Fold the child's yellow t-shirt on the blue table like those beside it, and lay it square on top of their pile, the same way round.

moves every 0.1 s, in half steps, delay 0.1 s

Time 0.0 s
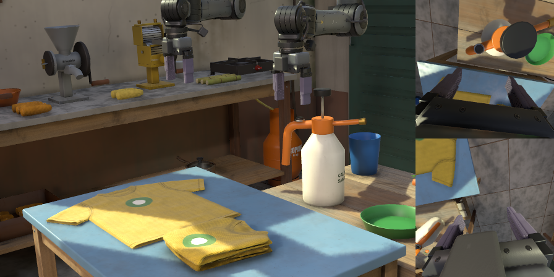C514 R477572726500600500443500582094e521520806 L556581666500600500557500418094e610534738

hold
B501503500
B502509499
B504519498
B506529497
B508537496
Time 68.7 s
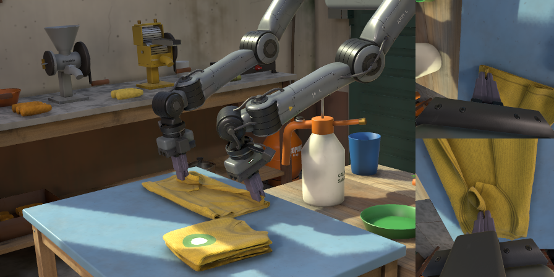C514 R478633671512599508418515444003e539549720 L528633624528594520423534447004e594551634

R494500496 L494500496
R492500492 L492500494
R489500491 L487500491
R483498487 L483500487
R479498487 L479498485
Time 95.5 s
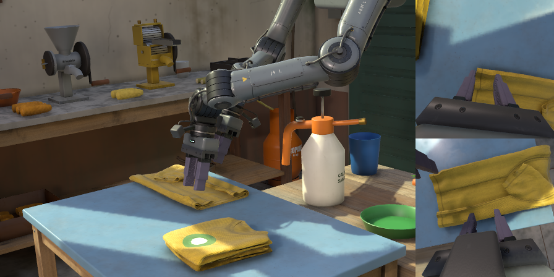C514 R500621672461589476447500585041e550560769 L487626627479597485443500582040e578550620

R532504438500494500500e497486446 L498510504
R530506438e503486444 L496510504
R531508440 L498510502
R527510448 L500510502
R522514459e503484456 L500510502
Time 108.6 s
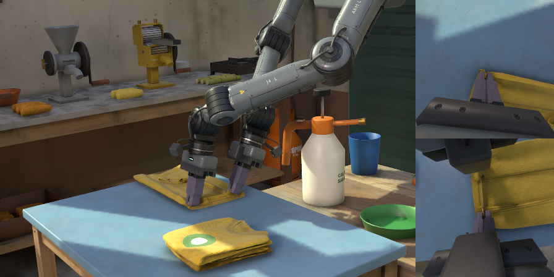C514 R513637646463589474443500582005e551550740 L486637629479597485443500582005e575550623

R500502506 L504502502
R500500506
R500498504 L502500502
R498498504 L500500504
R496500506 L498500506
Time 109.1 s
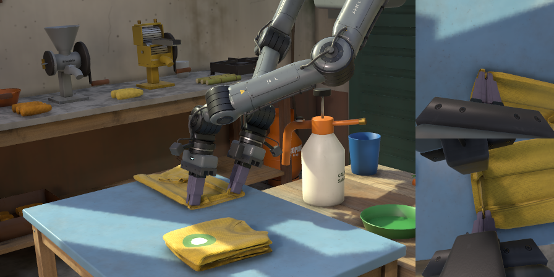C514 R513636646463589474443500582005e551550741 L486637629479597485443500582004e575550623

R494500508 L494500506
R495500510 L494502508
R493500510 L494502508
R493502510 L494500508
R493502510 L494500506
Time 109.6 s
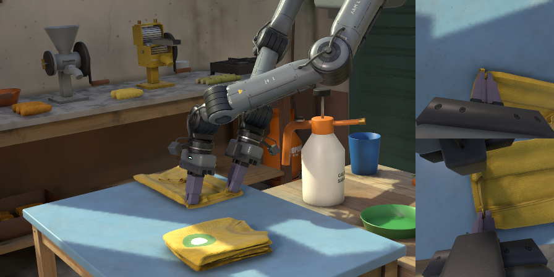C514 R511636649463589474443500582005e550551743 L485637631479597485443500582004e574549624

R494500508 L496502504
L498502504
L498500502
R500502502
hold
hold
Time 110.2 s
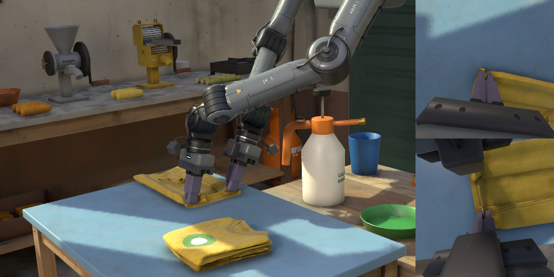C514 R510636650463589474443500582005e549551745 L484637632479597485443500582004e573549625

hold
R500492498 L500492500
R502482498 L500482500
R502476496 L500476498
R502472496 L500474498
R502468496 L500472498
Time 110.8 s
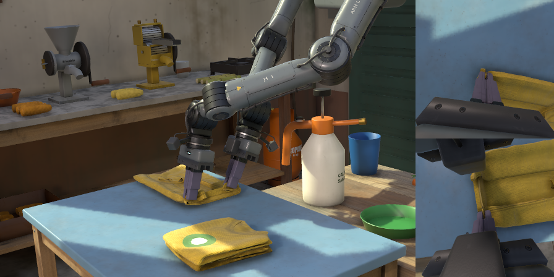C514 R510633650463589474443500582005e548552746 L484634632479597485443500582004e574549624

R500468498 L500468500
R500468500 L500466500
R498468502 L498466502
R496466504 L496466506
R494466506 L493466510
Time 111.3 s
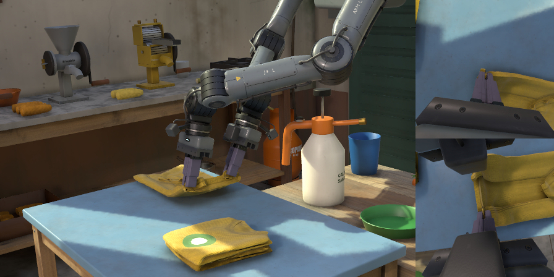C514 R510624649463589474443500582005e547552749 L484625632479597485443500582004e574549623

R493466510 L491468513
R491468515 L491468515
R491470517 L489470517
R491472519 L487472519
R489476521 L487474519
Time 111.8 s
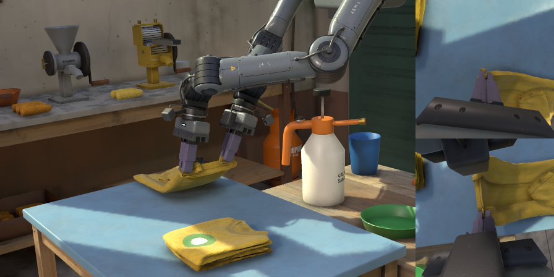C514 R508615652463589474443500582005e546554754 L482616636479597485443500582004e572549625

R489478519 L489476519
R489480517 L491482517e491502519
R491484515 L491486515
R494492508 L495492510
hold
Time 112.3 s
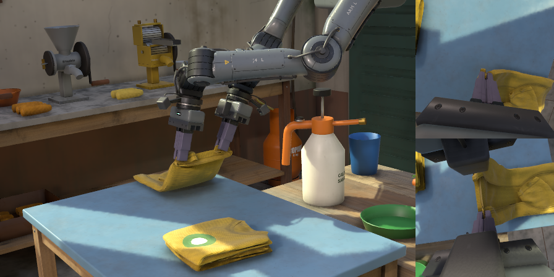C514 R506609657463589474443500582005e546555758 L479610640479597485443500582004e568548630

R500500500
hold
L500500500
R500500502 L500498500
R496494506 L496494506
R493488514 L491488515
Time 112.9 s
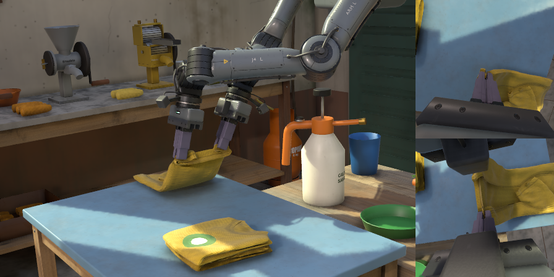C514 R505609658463589474443500582005e546555759 L479609641479597485443500582004e568548630

R489486519 L487486519
R489486517 L489488517
R494492508 L494492508
R500498502e492498502
hold
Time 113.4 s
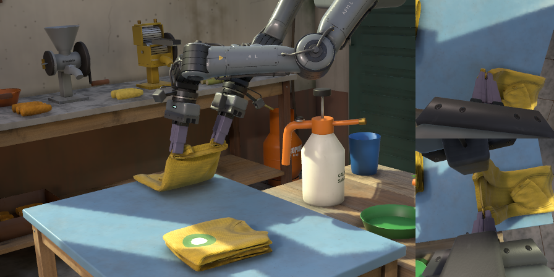C514 R503606662463589474443500582005e547556762 L476606645479597485443500582004e565547633

hold
hold
hold
B500499500
B503493500
B509480500
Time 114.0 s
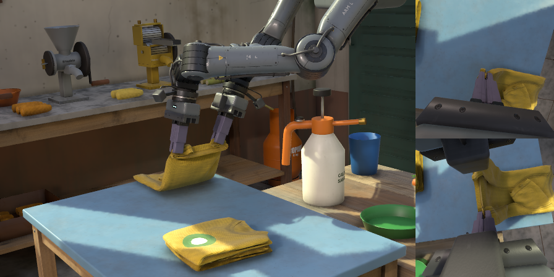C514 R503606662463589474443500582005e546556762 L476606644479597485443500582004e565547634

B514466500
B518455500
B521449499
B522447499
B522450500
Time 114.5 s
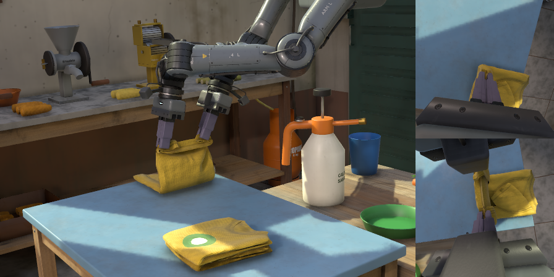C514 R491606679463589474443500582005e534556778 L465606661479597485443500582004e553547650

B519457500
B514467500
B508480500
hold
hold
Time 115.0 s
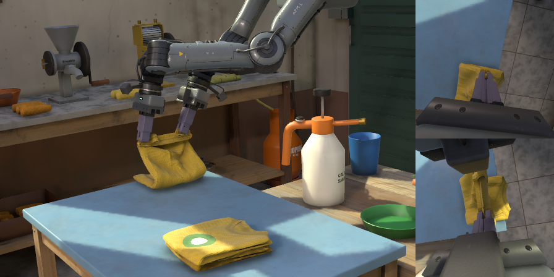C514 R477606698463589474443500582005e521556797 L450606681479597485443500582004e539547669

B500500500
hold
hold
hold
hold
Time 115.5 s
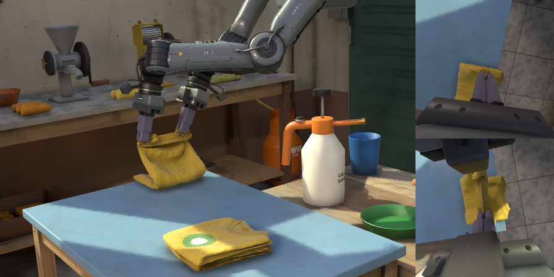C514 R477606698463589474443500582005e520556797 L450606681479597485443500582004e539547669

L500500500
hold
hold
hold
R500504500 L500504500
R500516500e500516500 L500516500e500514500
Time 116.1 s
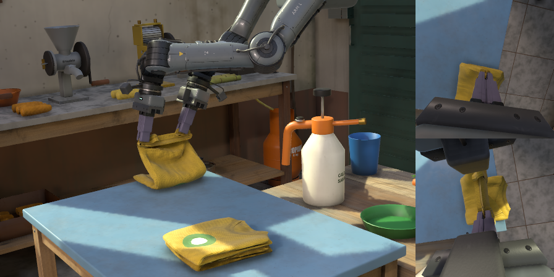C514 R478606698463589474443500582005e520556797 L451606680479597485443500582004e539547669

R500532500e500534502 L500532500e498532500
R502544502e500544502 L500544500e500542500
R500550500e498542502 L500550500e502542498
R500548500e498540500 L500548500e502542498
R500542500e500540502 L500542500e500542500
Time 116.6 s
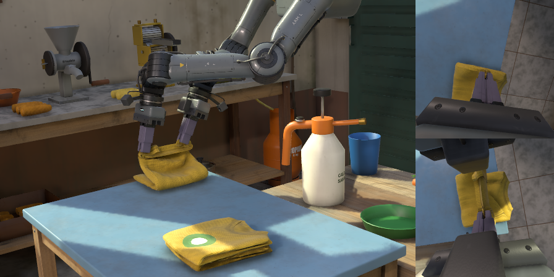C514 R477617698463589474443500582005e520566798 L451617680479597485443500582004e540558669

R500534500e502542500 L500534500e498540502
R500522500e504536500 L500520500e496534506
L498506500
hold
hold
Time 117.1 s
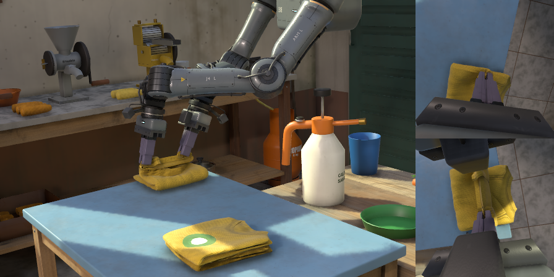C514 R478623698463589474443500582005e521573797 L451623681479597485443500582004e539564669

hold
hold
hold
R500500500
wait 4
R500502502496500498500 L500504502496500498500
R500506504494500496500 L500508504494500496500
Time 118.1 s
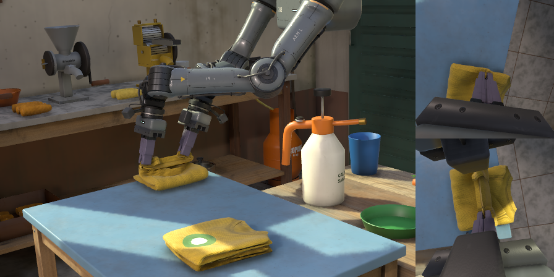C514 R478623698463589473443501582005e521573798 L451624680480597484443502582004e539564670

R500510508492500494500 L500510508492500494500
R500512506490500493500 L498510506492500492500
R500512506490500493500 L498512506490500493500
R498512506490500493500 L500514508488500493500
R500514508490500493500 L500512506490500493500
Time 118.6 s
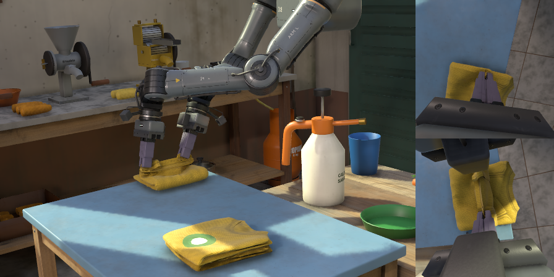C514 R477625699468588466444511582005e523575801 L451626682485596477444511582004e536563672

R502512508490500493500 L500512506490500495500
R500508504492500492500 L500510506492500494500
R500508504494500494500 L500506504492500494500
L500502500
R500502502498500498500 L500502500
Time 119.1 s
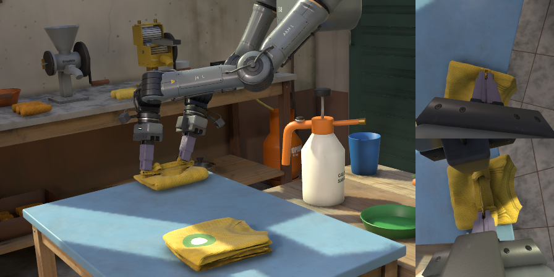C514 R478628701473587460445520581005e525577804 L451629683490594468445521580004e532560676

hold
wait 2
R500498500
R500490500e496490502 L500490500e500492500
R500476500e496474502 L500474500e500476500
R500460500e500462500 L500460500e500464500
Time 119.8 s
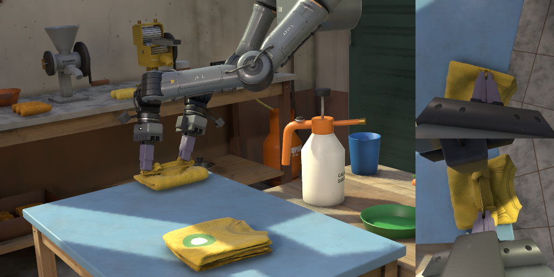C514 R478627701473587459445521581005e525575805 L451627683490594468445521580004e532558676

R500450500e502460498 L500452500e500460502
R500450500e502460498 L500452500e500460502
R500458500e502460500 L500458500e500460502
R500462500e500460500 L500460500e500458500
R502466500e500460502 L500464500e500458498
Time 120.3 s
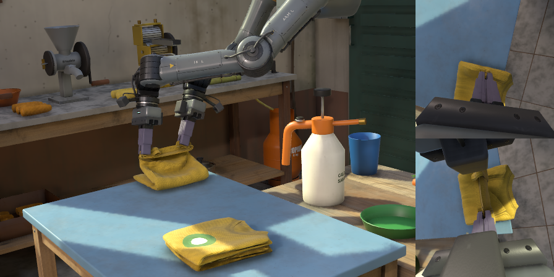C514 R477615701473587459445521581005e525566805 L451616683490594469444521580004e532549676

R500474500e498460502 L500476500e500460496
R500490500
L500498498
hold
L500498500
